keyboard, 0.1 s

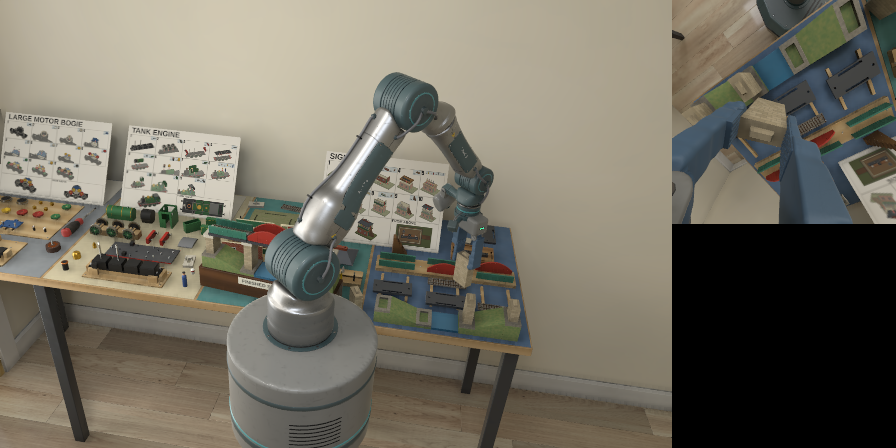R 391 914 1370, 1 100 1, -53 -1 85, 47. Base. Camera 1102, 3 52 86, 100 -5 0

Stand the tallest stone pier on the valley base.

> a16 r3 s8 e8 x10
